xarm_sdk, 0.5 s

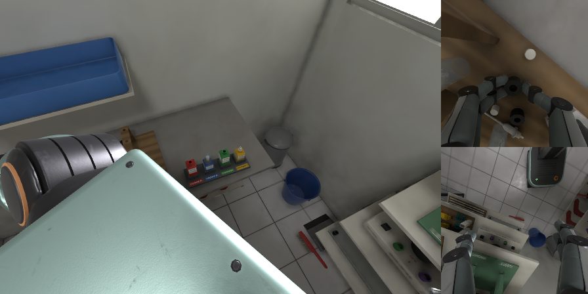R 374 -403 368, 0 0 -100, 0 100 0, 126, tips 0 -75 146, 12 74 147, -12 74 147. L 100 672 28, 3 1 -100, -99 -15 -4, 20, tips 0 19 145, 12 -19 146, -12 -18 146. Base. Head 40 55. Camera 107 47 875, 44 37 -82, 64 -77 0
right.set_servo_cartesian([374.1, -403.0, 368.3, 180.0, -0.1, -180.0])
right.set_gripper_position(850)
right.move_thumb(0.0, -74.9, 145.6)
right.move_index(11.5, 73.7, 146.7)
right.move_middle(-11.5, 73.7, 146.7)
left.set_servo_cartesian([100.1, 671.9, 28.4, -178.0, 0.1, -81.5])
left.set_gripper_position(138)
left.move_thumb(0.0, 19.1, 144.6)
left.move_index(11.5, -18.6, 146.0)
left.move_middle(-11.5, -18.3, 146.0)
base.move(0.0, 0.0, 0.0)
head.move(39.9, 55.1)

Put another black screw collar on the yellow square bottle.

right.set_servo_cartesian([373.8, -403.3, 368.4, 179.9, -0.2, -180.0])
right.move_index(11.5, 73.6, 146.8)
right.move_middle(-11.5, 73.6, 146.8)
left.set_servo_cartesian([91.6, 666.2, 71.9, -178.4, 0.1, -82.1])
left.set_gripper_position(36)
left.move_thumb(0.0, 4.4, 138.9)
left.move_index(11.5, -5.8, 142.3)
left.move_middle(-11.5, -6.6, 142.3)
base.move(0.0, -0.1, 0.0)
head.move(39.8, 55.1)
